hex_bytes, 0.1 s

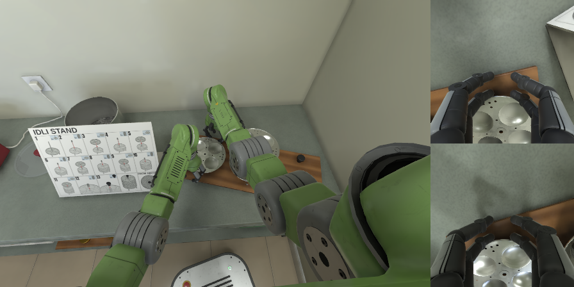R 7 768 577, 2 100 4, 88 0 -48, 28, tips 18 -22 146, 18 22 146, -18 22 147, -18 -23 147. L -100 771 377, -1 100 -3, -88 0 48, 27, tips 18 22 147, 18 -22 147, -18 -23 147, -18 23 147. Base. Camera 807, 0 82 57, 100 0 0

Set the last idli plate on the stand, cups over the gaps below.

8058067B27FB7FA80EC6C8008008008008008008008007F38008008007FF80A7B480380A814C6A80080080080080080080080C800800800800800800800
